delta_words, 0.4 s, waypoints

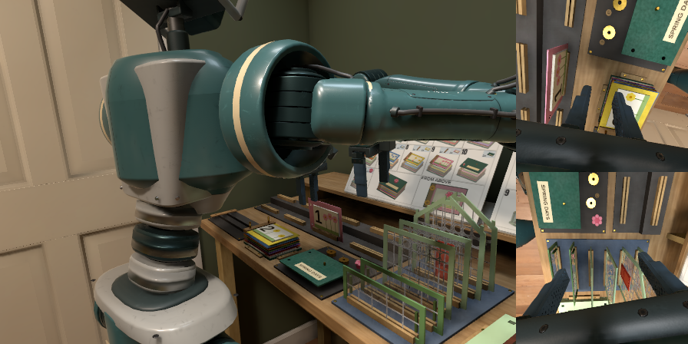R 238 189 705, 6 100 6, 70 -8 71, 94. L 118 264 878, 3 100 2, -86 4 -51, 30. Base. Camera 409, -2 20 98, 100 7 0

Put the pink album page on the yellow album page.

R down 1 L right 59 down 14 away 53 tipright 1 close 4 B500500500
